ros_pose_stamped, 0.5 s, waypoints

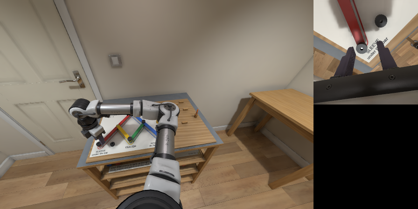R 628 238 877, 0 0 -100, -65 -76 0, 44. Base. Camera 255 -14 1378, 78 -13 -62, -16 -99 0
pose: {position: {x: 0.6280, y: 0.2384, z: 0.8766}, orientation: {x: -0.939, y: 0.344, z: 0.000, w: 0.001}}
gripper: {position: 0.0440}
base: {forward: 0.0000, left: 0.0000, turn_left: 0.000}

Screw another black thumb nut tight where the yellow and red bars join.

pose: {position: {x: 0.6276, y: 0.2098, z: 0.8823}, orientation: {x: -0.997, y: -0.078, z: 0.001, w: 0.001}}
base: {forward: -0.0001, left: -0.0003, turn_left: 0.000}
